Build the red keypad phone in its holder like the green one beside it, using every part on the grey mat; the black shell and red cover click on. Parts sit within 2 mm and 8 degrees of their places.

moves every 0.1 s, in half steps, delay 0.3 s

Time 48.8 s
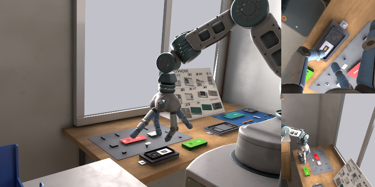C512 R527580464500600500455500589028t500477657i624500638m500523658r376500638e578473435

R538524618502570500500t500503499i496500503m500496498r504500503
R527520592502552500500t500501500i501500500m500499500r499500500
R515514557502532500500t500501500i500500501m500498500r500500501
R507506523502516502500i497500503m500498500r504500503
Rt500499500i501500499m500501500r499500499
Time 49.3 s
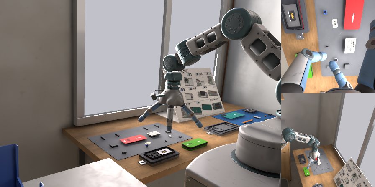C512 R537584501500600499527501596013t500484656i622500640m500515656r378500640e579484455

Rt500501499i499500501m500498499r502500502
Rt500500501i502500498m500500501r497500497
Rt500501500i497500502m500498500r502500502
Rt500501500i496500503r503500502
R500506500500508500500t500500501i502500498m500503501r498500498
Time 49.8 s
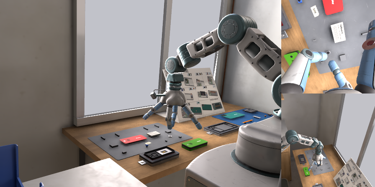C512 R539585505500600500537500593011t500484656i622500640m500514656r378500640e579485457

R500520500500524500500
R500530500500532500500m500503501
R500530500500528500500
R500524500500520500500
R500522500500514500500
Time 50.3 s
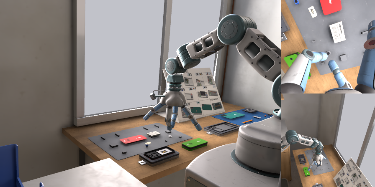C512 R539588505500600500547500588013t500484658i623500639m500515657r377500639e578486458

R500518500
R500512500
R500506500
hold
hold
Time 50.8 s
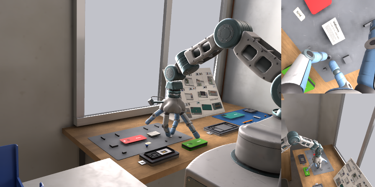C512 R539594505500600500559500580013t500484658i623500638m500516657r376500638e577489460

hold
Rt500506500m500496501
hold
Rt500506499m500495500
Rt500506499m500494499
Rm500494500
R500502500m500494500
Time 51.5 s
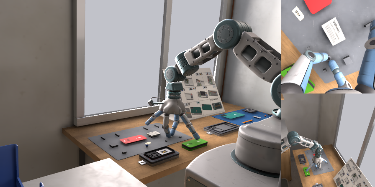C512 R539595505500600500559500581005t500489658i623500638m500513658r376500638e577489460

R500502500t500502499i499500501m500495498r501500501
Rt500506498i496500504m500493496r507500506
Rt500506497i494500505m500493496
R500498500i493500506r507500506
R500492500i493500505r507500505
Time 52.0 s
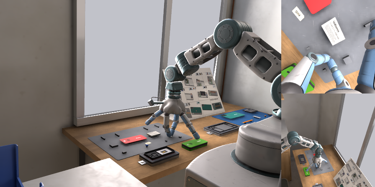C512 R539594506500600500559500581000t500492658i623500639m500508658r377500639e577489460

R497476490i493500505r507500505
R489456473i493500505e508476469
R480452446i493500504r506500504
R468468419i495500503
R460486402
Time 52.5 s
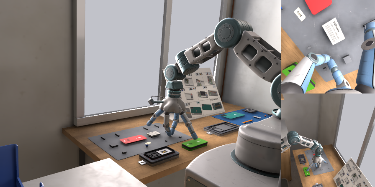C512 R538591504500600500559500581000t500493658i613500647m500509658r388500647e578486457

R459494394r502500501
R459496394i499500501
R460500396e488490449
R460506396
R459510394
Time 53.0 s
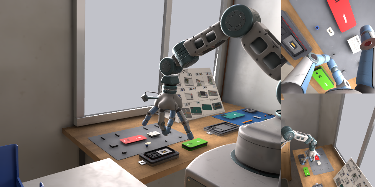C512 R529585480500600500559500581000t500493658i608500650m500509658r393500651e576478442

R466512411
R477508440
R488504467e487494495
hold
hold
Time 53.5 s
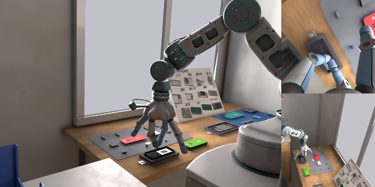C512 R519587454500600500559500581000t500493658i607500651m500509658r393500651e571476432

hold
hold
R500512498
R500520498
R500518498
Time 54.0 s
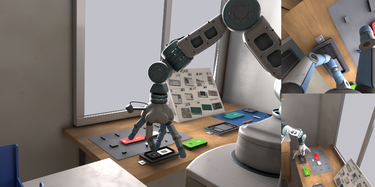C512 R518587451500600500559500581000t500493658i607500651m500509658r393500651e571476432

R500510500
R500504500
hold
hold
Rt500504498i502500499m500493496r498500499
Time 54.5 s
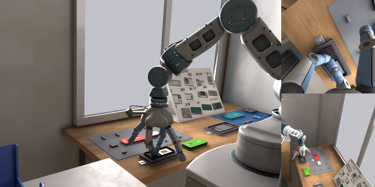C512 R518590451500600500559500581000t500493658i607500651m500509658r393500651e569477433

Rt500500499i508500495m500498498r492500495
Rt500495500i514500490m500503499r487500491
Rt500494500i513500490m500505500r486500490
Ri509500492m500504500r489500491
Ri506500495
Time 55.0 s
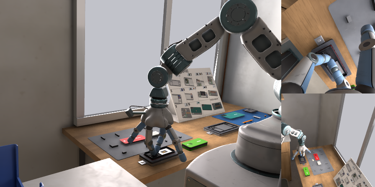C512 R518591451500600500559500581000t500492657i614500647m500509657r386500647e569477433

hold
Rr499500499
hold
R500498500
R500496500
R500492500
R500482500
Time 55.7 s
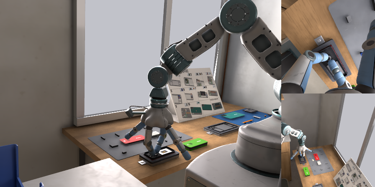C512 R518591451500600500559500581007t500487658i624500638m500513657r376500638e569477433

R500472500
R500474500
R500486500
hold
hold
